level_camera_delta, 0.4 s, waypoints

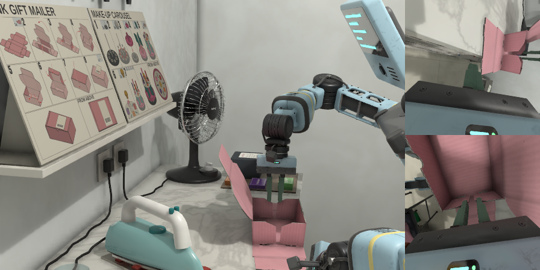R 215 488 1515, -2 100 -7, -100 -1 8, 20. L 235 567 1152, -28 59 75, 22 -73 65, 0. Base. Camera 558, 0 20 98, 100 -1 0

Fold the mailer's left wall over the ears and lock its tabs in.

R501515502501500498504 L492477525499501497500 B500500500
